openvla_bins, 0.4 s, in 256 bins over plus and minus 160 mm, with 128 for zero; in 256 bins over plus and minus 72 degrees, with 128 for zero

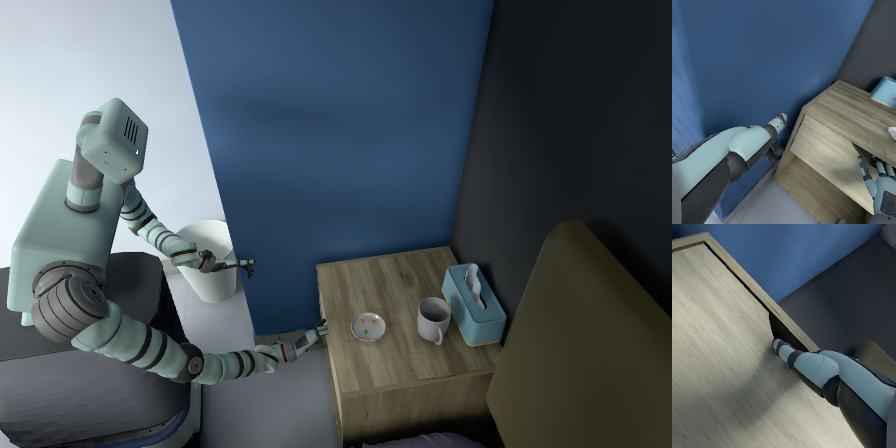R -16 356 1342, 82 26 52, 50 -77 -40, 0, tips 59 73 73, 23 77 103, 4 81 109. L -278 179 1352, 66 75 -3, -44 36 -82, 0, tips 55 -80 67, 20 -68 88, 4 -71 93. Base. Camera 1546, -3 -76 -65

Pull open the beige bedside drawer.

127 127 127 128 128 128 0 128 128 128 128 130 128 128 118 127 128 128 128 128 128 128 0 128 128 128 128 128 128 128 128 128 128 128 128
